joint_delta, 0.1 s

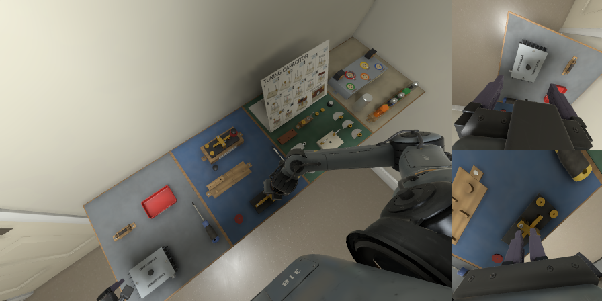R joints 2 58 -55 112 -51 -48 -28, 207 -280 88, 0 0 -100, -64 -77 0, 16. L joints -33 -3 8 134 55 -100 35, 221 325 219, 11 -9 -99, 99 14 10, 94. Torso joints 651. Base. Head -36 69. Camera 205 -33 956, 29 -22 -93, -59 -81 0

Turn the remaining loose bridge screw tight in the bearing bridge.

R544507452496502513266500 B500500500 E501500
